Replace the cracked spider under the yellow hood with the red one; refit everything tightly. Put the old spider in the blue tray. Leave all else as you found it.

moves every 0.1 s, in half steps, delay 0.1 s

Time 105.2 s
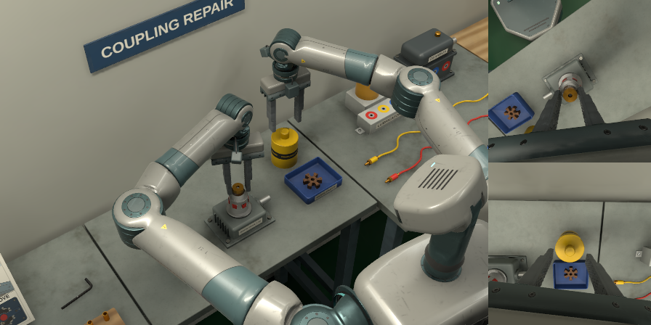C546 R515805587500600500589500546070e590744547 L483808529500600500404500471037e436748458

L501498498500370500500
L501498498500370500500
L503498499500370500500e503494503
L503498499500370500500
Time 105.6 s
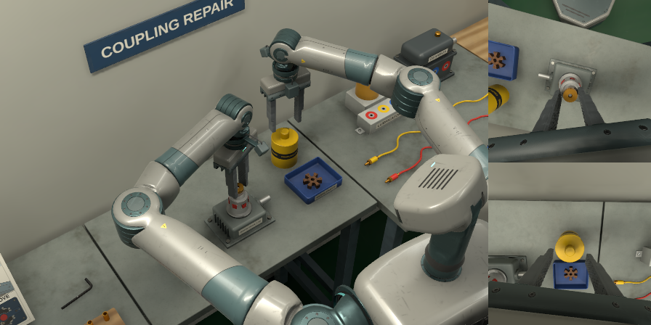C546 R515805587500600500589500546070e590744547 L482808529500600500454500411037e436747458

L503498499500368500500
R503506497500500500480 L501498498500368500500
R501524496 L501498498500370500500e503494503
R503544499 L501498498500370500500
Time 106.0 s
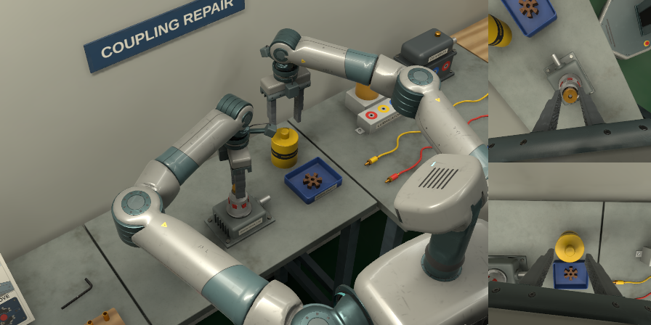C546 R515805587500600500589500546053e590744547 L483808529500600500532500405037e436746458

R503556499 L503498499500370500500
R503550499 L503498497500386500500
R501532496 L503498499500426500500
hold
